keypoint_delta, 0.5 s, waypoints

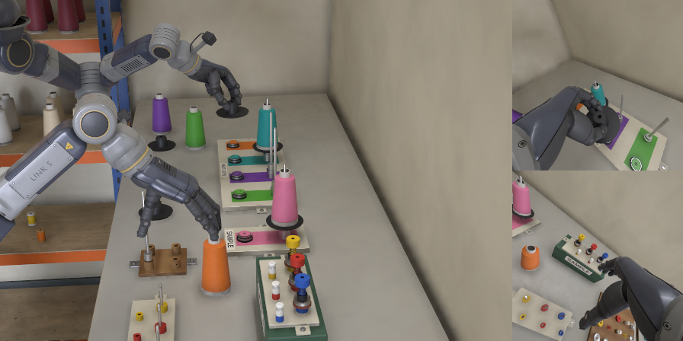R -138 607 1103, 0 100 0, 100 0 7, 96, tips 15 -12 123, 21 106 124, 4 106 125, -13 107 122, -28 104 102. L -72 635 1806, 42 88 -21, -46 1 -89, 25, tips 15 -27 124, 23 -67 125, 6 -68 125, -10 -43 56, -22 -42 51. Base. Camera 1693, -1 41 91, 100 1 0

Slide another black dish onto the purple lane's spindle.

R500500500500500500500500500t500500500 L589469520481502495480503459t501481494i499510497m500509497r500500500l501501501 B500500500
